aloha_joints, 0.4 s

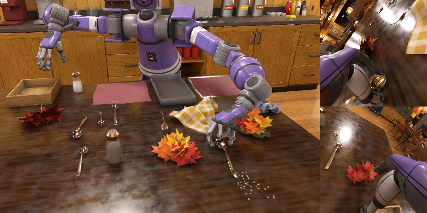R joints 131 79 -79 123 74 -77 46, 497 -297 950, 0 0 -100, 100 0 0, 96, tips 15 -12 123, 21 106 124, 4 106 125, -13 107 122. L joints 103 51 -67 34 123 -66 -96, 651 432 770, 28 -1 -96, -48 87 -15, 56, tips 15 -11 124, 24 -82 125, 6 -83 125, -10 -40 66. Torso joints 292. Base. Camera 1397 418 1258, -87 -24 -44, -26 97 0
[1.805, 0.881, -1.164, 0.600, 2.155, -1.148, -1.684, 0.58, 0.015, -0.011, 0.124, 0.024, -0.082, 0.125, 0.006, -0.083, 0.125, -0.010, -0.040, 0.066, 2.288, 1.372, -1.386, 2.151, 1.290, -1.342, 0.800, 1.00, 0.015, -0.012, 0.123, 0.021, 0.106, 0.124, 0.004, 0.106, 0.125, -0.013, 0.107, 0.122, 0.292, 0.000, 0.000, 0.000]

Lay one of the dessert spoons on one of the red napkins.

[1.801, 0.889, -1.162, 0.613, 2.157, -1.145, -1.680, 0.48, 0.015, -0.016, 0.124, 0.024, -0.077, 0.125, 0.006, -0.078, 0.125, -0.010, -0.040, 0.066, 2.288, 1.372, -1.386, 2.151, 1.290, -1.343, 0.800, 1.00, 0.015, -0.012, 0.123, 0.021, 0.106, 0.124, 0.004, 0.106, 0.125, -0.013, 0.107, 0.122, 0.292, 0.000, 0.000, 0.000]
